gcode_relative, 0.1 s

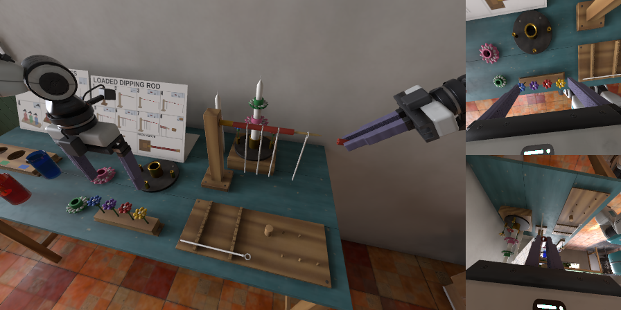R 578 -186 248, 0 71 -70, -100 0 0, 15. L 395 383 170, 0 0 -100, 0 -100 0, 128. Base. Camera 151 18 553, 71 16 -68, 22 -98 0

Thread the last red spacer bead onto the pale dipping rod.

T1 G91 G1 X1.6 Y2.9 Z1.5 A0.0 B0.0 C0.0 S0.0
